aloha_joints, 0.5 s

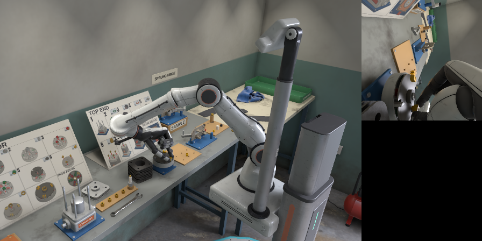R joints -43 40 82 -141 -151 -12, 411 232 81, -62 -30 -72, 30 -95 13, 1, tips 22 51 176, 23 84 178, 9 64 89, -15 61 80, -31 60 72. Torso joints 462. Base. Camera -522 1084 875, 64 -63 -43, -68 -73 5
[-0.756, 0.690, 1.430, -2.454, -2.642, -0.203, 0.01, 0.022, 0.051, 0.176, 0.023, 0.084, 0.178, 0.009, 0.064, 0.089, -0.015, 0.061, 0.080, -0.031, 0.060, 0.072, 0.462, 0.000, 0.000, 0.000]

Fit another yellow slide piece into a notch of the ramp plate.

[-0.779, 0.616, 1.517, -2.615, -2.447, -0.249, 0.00, 0.023, 0.060, 0.174, 0.024, 0.075, 0.175, 0.009, 0.064, 0.089, -0.014, 0.061, 0.079, -0.031, 0.060, 0.072, 0.462, 0.000, 0.000, 0.000]
